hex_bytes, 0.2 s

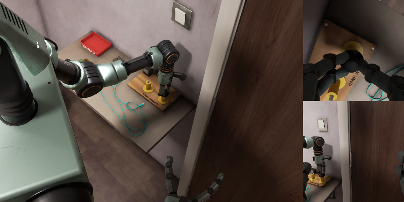R 140 860 389, 38 -7 92, 92 -4 -38, 126, tips 0 -75 146, 12 74 147, -12 74 147. L 80 1114 861, 0 100 1, -32 1 -95, 10, tips 0 14 144, 12 -14 145, -12 -14 145. Base. Camera 1195, 2 81 59, 100 -2 0

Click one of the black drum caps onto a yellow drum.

8087F87EF8008008000008008008008008008008008008007FC80D865800800800FFF8007FF80C800800800800800800800800800
